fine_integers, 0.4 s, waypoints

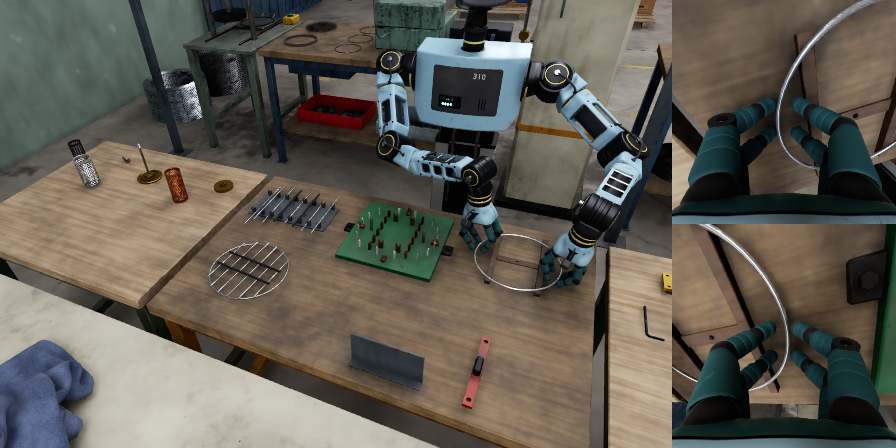R 445 133 21, 5 16 -99, -30 -94 -17, 15, tips 19 -16 131, 19 15 131, -19 15 131, -19 -15 131. L 510 329 19, -6 -17 -98, -29 -94 18, 14, tips 19 15 131, 19 -15 131, -19 -15 131, -19 16 131. Base. Camera 1482 167 871, -72 -32 -61, -37 93 -6
44521,13307,2082,-29377,4557,-390,1460,1858,-1558,13118,1857,1523,13113,-1857,1521,13113,-1857,-1522,13112,50975,32903,1865,29297,-4402,-496,1416,1858,1527,13106,1857,-1508,13104,-1857,-1518,13106,-1857,1566,13098,0,0,0

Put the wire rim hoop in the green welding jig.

44545,13265,1756,-29364,4560,-396,807,1858,-1058,13118,1857,1021,13113,-1857,1020,13112,-1857,-1022,13112,50981,32878,1651,29310,-4402,-464,831,1858,1027,13106,1857,-1085,13071,-1857,-1098,13087,-1857,1066,13098,-5,5,1
